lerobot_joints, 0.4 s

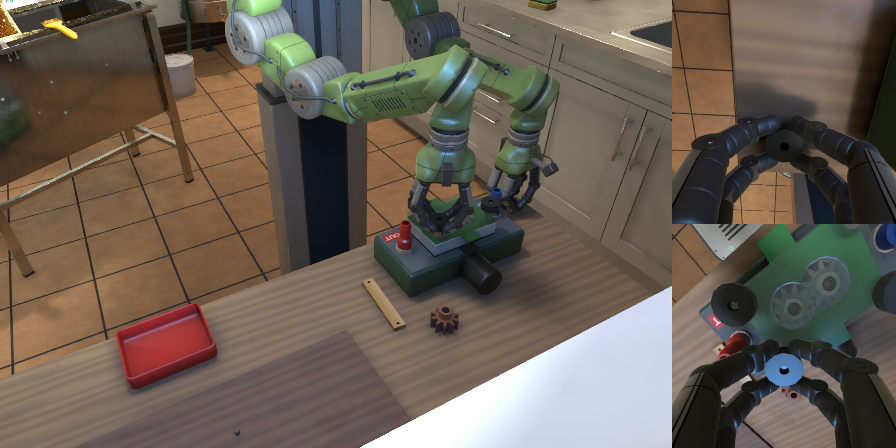R joints -18 3 52 59 116 152 79, 521 -53 994, 0 0 -100, 56 83 0, 8, tips 19 -11 146, 18 12 145, -18 12 145, -18 -12 146. L joints 2 -37 78 52 37 -114 127, 424 213 879, 0 0 -100, 4 -100 0, 7, tips 18 12 145, 18 -11 145, -18 -12 145, -18 13 145. Torso joints 800. Base. Camera 1087 -517 1548, -71 34 -61, 45 89 -3
{"right_j1.pos": -18.2, "right_j2.pos": 3.2, "right_j3.pos": 52.0, "right_j4.pos": 59.4, "right_j5.pos": 116.4, "right_j6.pos": 152.0, "right_j7.pos": 78.5, "right_grip.pos": 6, "right_thumb_x.pos": 18.6, "right_thumb_y.pos": -11.4, "right_thumb_z.pos": 145.5, "right_index_x.pos": 18.4, "right_index_y.pos": 12.4, "right_index_z.pos": 145.3, "right_middle_x.pos": -18.4, "right_middle_y.pos": 12.1, "right_middle_z.pos": 145.1, "right_ring_x.pos": -18.4, "right_ring_y.pos": -11.9, "right_ring_z.pos": 145.7, "left_j1.pos": 2.4, "left_j2.pos": -37.4, "left_j3.pos": 78.4, "left_j4.pos": 52.2, "left_j5.pos": 37.4, "left_j6.pos": -113.9, "left_j7.pos": 127.3, "left_grip.pos": 6, "left_thumb_x.pos": 18.4, "left_thumb_y.pos": 11.7, "left_thumb_z.pos": 145.4, "left_index_x.pos": 18.4, "left_index_y.pos": -11.4, "left_index_z.pos": 145.5, "left_middle_x.pos": -18.4, "left_middle_y.pos": -11.9, "left_middle_z.pos": 145.3, "left_ring_x.pos": -18.4, "left_ring_y.pos": 13.0, "left_ring_z.pos": 145.3, "t1.pos": 800.3, "forward.pos": 0.0, "left.pos": 0.0, "turn_left.pos": 0.0}

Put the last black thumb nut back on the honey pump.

{"right_j1.pos": -18.4, "right_j2.pos": 4.3, "right_j3.pos": 49.7, "right_j4.pos": 61.0, "right_j5.pos": 114.6, "right_j6.pos": 153.5, "right_j7.pos": 127.3, "right_grip.pos": 0, "right_thumb_x.pos": 18.3, "right_thumb_y.pos": -6.8, "right_thumb_z.pos": 143.5, "right_index_x.pos": 18.4, "right_index_y.pos": 3.7, "right_index_z.pos": 141.5, "right_middle_x.pos": -18.4, "right_middle_y.pos": 4.6, "right_middle_z.pos": 142.1, "right_ring_x.pos": -18.4, "right_ring_y.pos": -0.8, "right_ring_z.pos": 141.1, "left_j1.pos": 2.3, "left_j2.pos": -36.7, "left_j3.pos": 76.9, "left_j4.pos": 53.5, "left_j5.pos": 37.7, "left_j6.pos": -114.5, "left_j7.pos": 127.7, "left_grip.pos": 0, "left_thumb_x.pos": 18.2, "left_thumb_y.pos": 5.1, "left_thumb_z.pos": 142.6, "left_index_x.pos": 18.4, "left_index_y.pos": -0.8, "left_index_z.pos": 141.4, "left_middle_x.pos": -18.4, "left_middle_y.pos": -2.2, "left_middle_z.pos": 141.4, "left_ring_x.pos": -18.4, "left_ring_y.pos": 2.7, "left_ring_z.pos": 141.2, "t1.pos": 801.3, "forward.pos": 0.0, "left.pos": 0.0, "turn_left.pos": 0.0}
